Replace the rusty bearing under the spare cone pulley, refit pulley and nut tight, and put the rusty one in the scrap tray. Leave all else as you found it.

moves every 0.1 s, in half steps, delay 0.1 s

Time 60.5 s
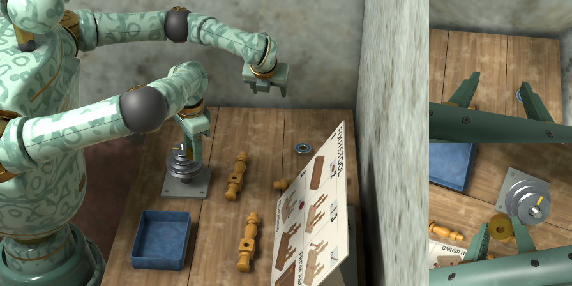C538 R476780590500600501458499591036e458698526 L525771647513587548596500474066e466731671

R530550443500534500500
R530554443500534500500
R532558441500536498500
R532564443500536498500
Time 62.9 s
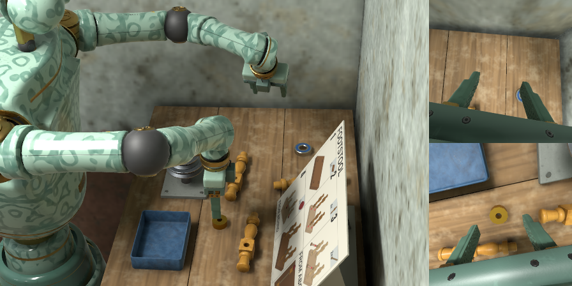C538 R488797567500600500509500600070e458709510 L525771647513587548596500474066e466731671

R466422558
R457436571
R454448578
R451462584
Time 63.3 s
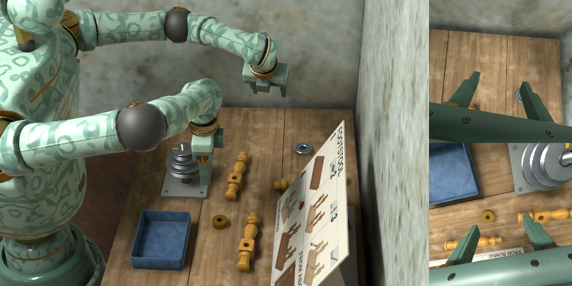C538 R482780579500600500509500600070e457699516 L525771647513587548596500474066e466731671

R452474586
R453492584
R456512577
R467538555
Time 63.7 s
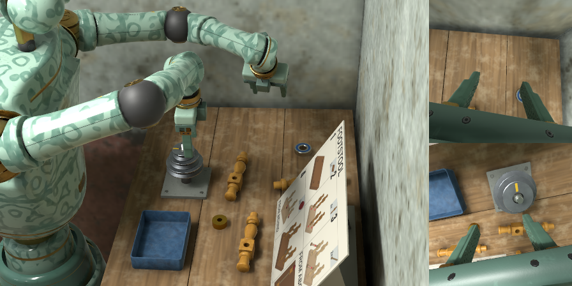C538 R472775597500600500509500600070e457696530 L525771648513587548596500474066e466731671

R481554533
R493550513
R497538504
R498528500
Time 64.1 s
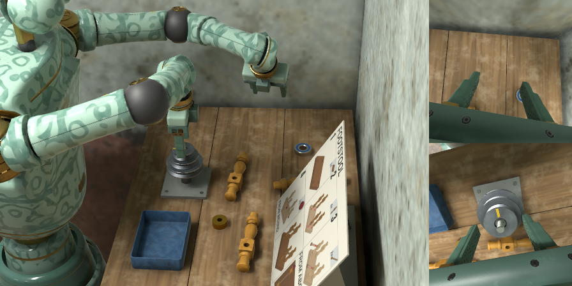C538 R468784605500600500509500600070e458702539 L525771647513587548596500474066e466731671

R498524500
R500514500
hold
hold
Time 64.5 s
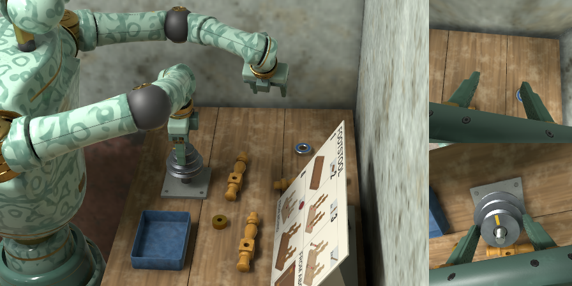C538 R468789605500600500509500600070e458706539 L525771648513587548596500474066e466731671

R498500500500500500472
hold
hold
hold
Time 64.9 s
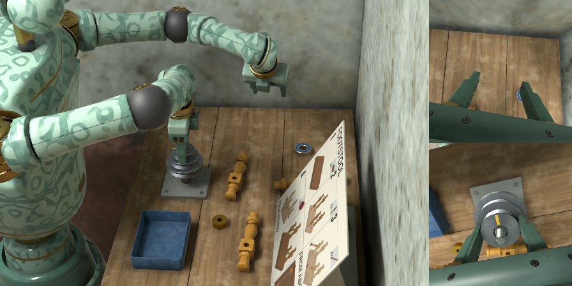C538 R468789605500600500509500600055e458706540 L525771647513587548596500474066e466731671

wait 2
R498482500
R498462500
R500446500
R498442500
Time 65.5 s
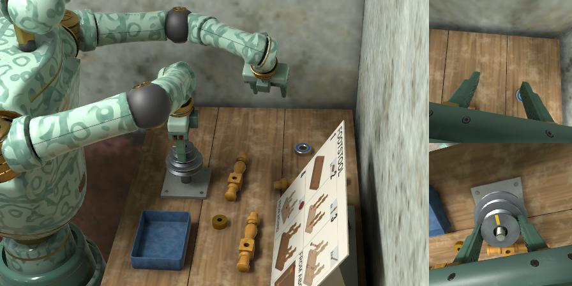C538 R468786605500600500509500600056e458704539 L525771648513587548596500474066e466731671

R498436500
R498436500
R500438500
R500440500
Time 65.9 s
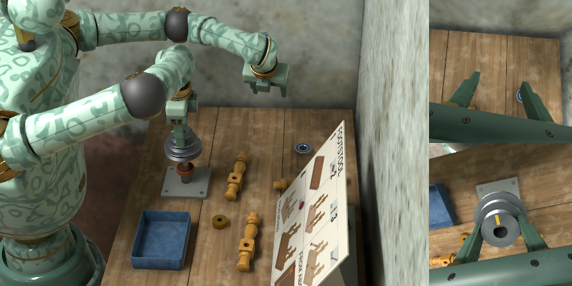C538 R468774605500600500509500600056e456696537 L525771648513587548596500474066e466731671

R504430493
R505422483
R513422466
R520428449
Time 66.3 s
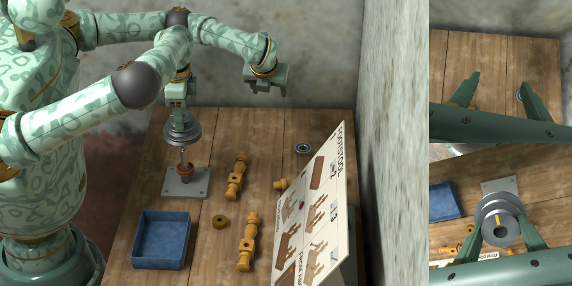C538 R468760604500600500509500600056e454689535 L525771648513587548596500474066e466731671

R529436436
R533446429
R533456425
R534462421
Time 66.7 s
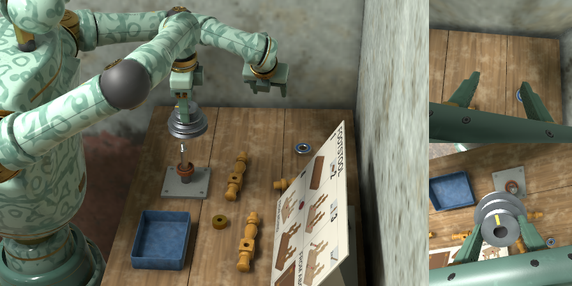C538 R474748591500600501509499600056e451682523 L525771647513587548596500474066e466731671

R537468418
R537470418
R537474418
R537476418
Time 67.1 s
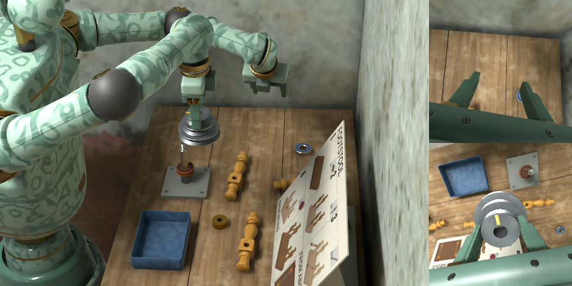C538 R480742577499600501509499600056e447679511 L525771648513587548596500474066e466731671

R537478418
R534482421
R526494440
R518502461
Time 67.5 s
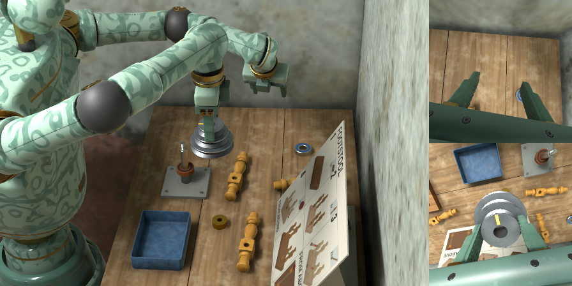C538 R489737558499600501509499600056e444679501 L525771647513587548596500474066e466731671

R508504481
hold
hold
hold
